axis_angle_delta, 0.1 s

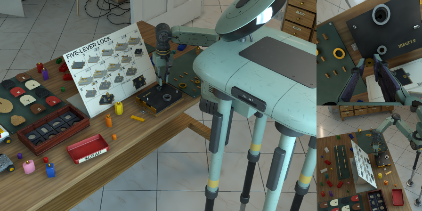R 612 -87 870, 0 0 -100, 37 93 0, 23. Base. Camera -488 1015 1960, 56 -54 -63, -70 -71 0

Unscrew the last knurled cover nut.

position: 0.1 0.1 0.0; rotation: 0.00 0.00 1.00 29.0; gripper: 1.4
base: 0.0 0.0 0.0
